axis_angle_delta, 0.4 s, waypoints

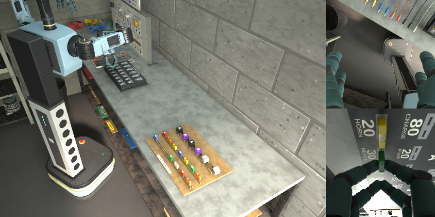R 396 -92 921, -19 -40 -90, 88 -47 3, 1, tips 19 -7 130, 19 10 130, -19 5 130, -19 -4 130. L 401 272 1261, 0 0 -100, 0 -100 0, 112, tips 19 66 131, 19 -66 131, -19 -66 131, -19 66 131. Base. Camera -778 -1250 1828, 66 41 -63, 53 -85 1

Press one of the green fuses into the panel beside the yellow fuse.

right position: 0.0 -0.1 -0.5; gripper: 0.0; thumb: 0.0 2.8 -1.9; index: 0.0 -4.2 -3.5; middle: 0.0 -3.9 -3.6; ring: 0.0 3.9 -3.7
left position: 0.1 0.0 0.0; rotation: 0.65 0.76 -0.08 0.1
base: 0.0 0.0 0.0
